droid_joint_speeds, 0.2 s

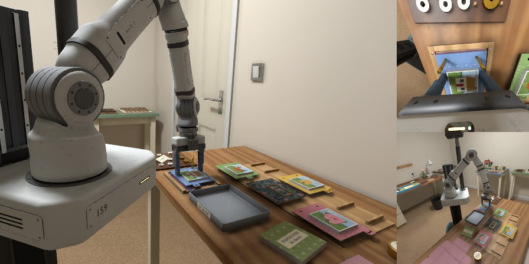R joints -77 39 123 -18 22 135, 181 401 35, 10 -8 -99, 67 75 0, 81. Torso joints 542. Base. Camera 477 -403 363, -31 93 -22, 94 32 4

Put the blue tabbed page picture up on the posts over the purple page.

[0.00, 0.00, 0.00, 0.00, 0.00, 0.00, 0.20, 0.000, 0.000, 0.000, 0.00]
